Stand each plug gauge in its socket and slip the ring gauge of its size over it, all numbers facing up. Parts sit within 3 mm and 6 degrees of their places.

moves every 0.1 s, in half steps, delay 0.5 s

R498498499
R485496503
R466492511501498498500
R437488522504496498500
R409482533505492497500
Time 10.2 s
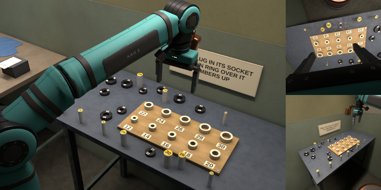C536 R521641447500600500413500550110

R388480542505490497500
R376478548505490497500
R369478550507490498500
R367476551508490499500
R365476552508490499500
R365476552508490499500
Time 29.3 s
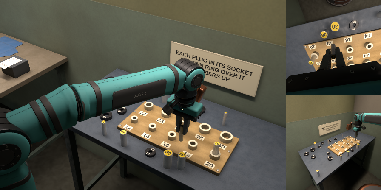C536 R526686446500600500416500554014

R439530582
R456530560
R473530537
R486520517
hold
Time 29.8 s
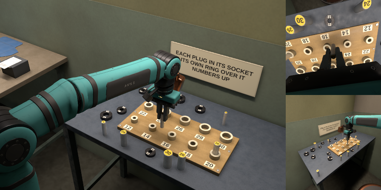C536 R510691468500600499415501552014

hold
hold
hold
hold
hold
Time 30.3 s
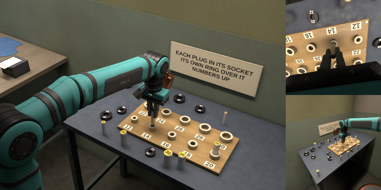C536 R504696476500600499414500552014

R500498497
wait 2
R498502499
R500506500
R500512500
R498516499
R498518499
R498522499
R500522497
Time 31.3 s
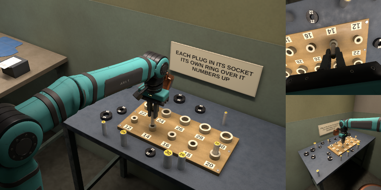C536 R504696476500600500414500552014

R500524497
R500518497
R498512499501500498500
R498506499
hold
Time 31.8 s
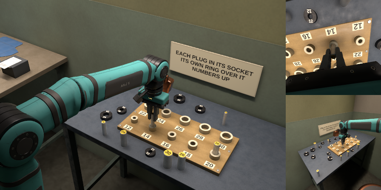C536 R505701476500600500414500552014

hold
R498502499500500500514
hold
hold
hold
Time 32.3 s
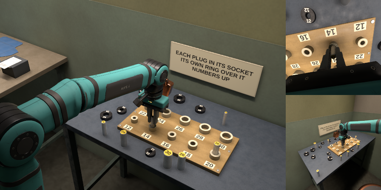C536 R504704476500600500414500552014

hold
hold
R500484497
R500470497
R497448498
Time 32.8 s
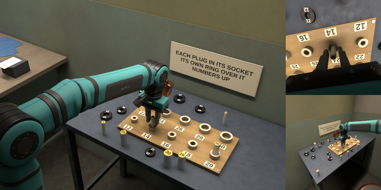C536 R504704476500600500414500552028

R492436497
R477436487
R461446475500502500516
R438466459
R421484448500504500500
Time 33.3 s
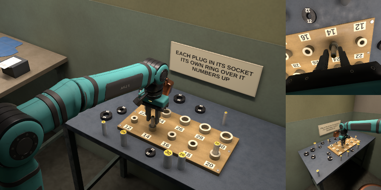C536 R505701476500600500414500552028

R406502442499504502500
R401514438499504502500
R408524443500504500500
R420530450500504500500
R443530463
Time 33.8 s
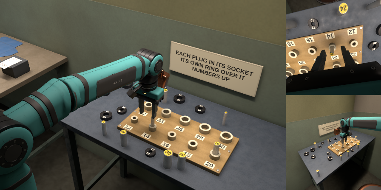C536 R496691471501600500415500553044

R463528476
R481518488
hold
hold
hold
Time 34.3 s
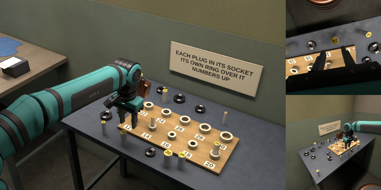C536 R478696460501600500417501555044

R500512497
R500528497
R498546499
R498552499500500500495
R498542499
R498528499
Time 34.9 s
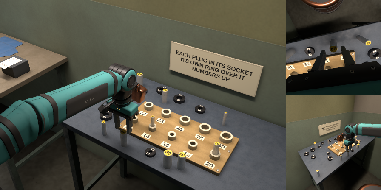C536 R476699459500600500417500555044

hold
R498504499
R500500497500500500495
hold
R500498497500500500495
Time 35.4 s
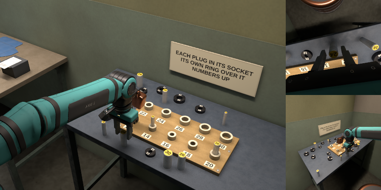C536 R476708459500600500417500555044

hold
R498498499500500500495
hold
R500498500500500500495
hold
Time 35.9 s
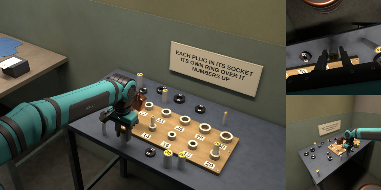C536 R476709459500600500417500555029

hold
R498498499
hold
hold
R500482500
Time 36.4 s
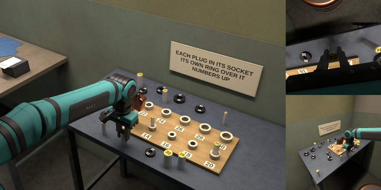C536 R476709459500600500417500555025

R502464501
R509434507
R517410514
R530396526
R543394539
R558406556500498500500
R571424568
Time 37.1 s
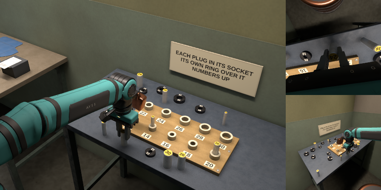C536 R476706459500600500417500555025

R585446579500496500500
R593464586
R598484589501496498500
R597504591
R595524590501496498500
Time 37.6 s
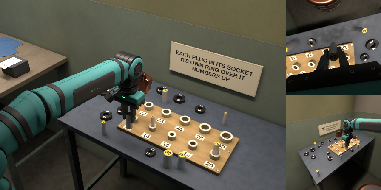C536 R484686466500600500416500555025

R592542584
R582554574
R566560562500498500500
R545556543
R529544528
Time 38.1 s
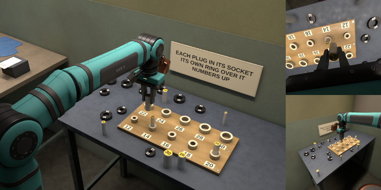C536 R504682485500600500415500553025

R513526513
hold
hold
hold
hold
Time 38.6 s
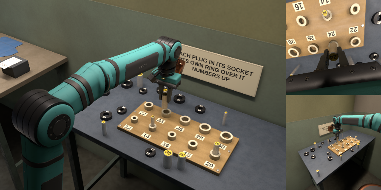C536 R519694498500600499414500552025

hold
R498500499
R497506498
R497512498
R497514498
R498518499
R498520499
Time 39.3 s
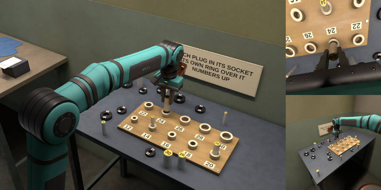C536 R520696500500600500414500552025

R498522499
R498522499
R498516499
R498510499
R498504499
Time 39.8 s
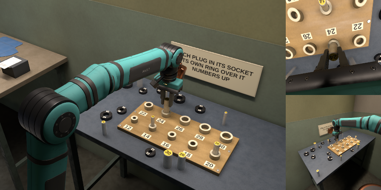C536 R520700500500600500414500552025

R498500499
hold
hold
R498502499500500500514
hold
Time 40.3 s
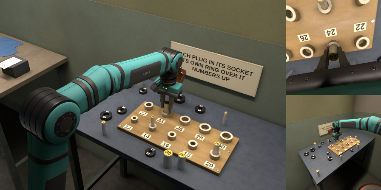C536 R520704500500600500414500552025

hold
hold
hold
hold
R498482499
R498466499
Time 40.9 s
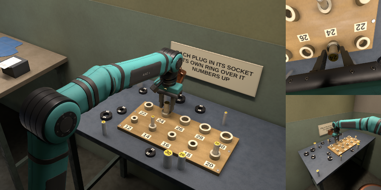C536 R520705500500600500414500552039

R497442498
R491428495
R476426489500504500500
R454434481500508500500
R425456469500514500500
R400476460500516500496
R383494452500520500500
